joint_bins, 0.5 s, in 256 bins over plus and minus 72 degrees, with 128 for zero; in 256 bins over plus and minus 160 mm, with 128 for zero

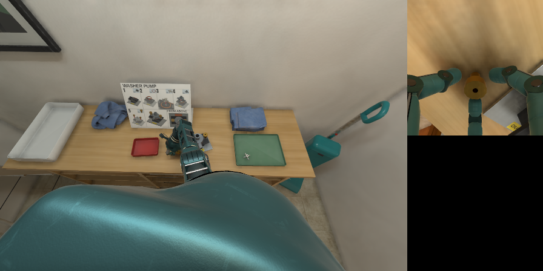R joints -40 32 41 39 -85 68, 370 329 28, 0 0 -100, 81 -59 0, 41, tips 0 -29 152, 25 14 152, -25 15 152. Torso joints 827. Base. Camera 90 28 885, 46 21 -87, 41 -91 0

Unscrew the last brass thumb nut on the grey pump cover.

129 121 151 129 118 141 75 128 128 128 128 128 128 128 128 128 128 128 128 128
